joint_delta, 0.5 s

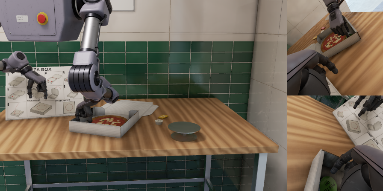R joints -45 5 116 -137 60 98, 139 -92 39, 0 0 -100, 38 92 0, 30, tips 15 15 124, 23 78 126, 5 43 74, -11 40 66, -27 37 59. L joints -29 41 119 -110 70 108, 224 211 133, 0 0 -100, -14 99 0, 49, tips 14 -3 124, 24 -90 126, 5 -43 74, -11 -40 66, -27 -38 59. Torso joints 567. Base. Camera -1065 -681 506, 94 23 -24, 24 -97 0

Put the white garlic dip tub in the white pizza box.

R532673573584512648507t500495500i501505500m500500500r500500500l500500500 L500500500500500500499t500499499i500500500m500500500r500501500l500500500
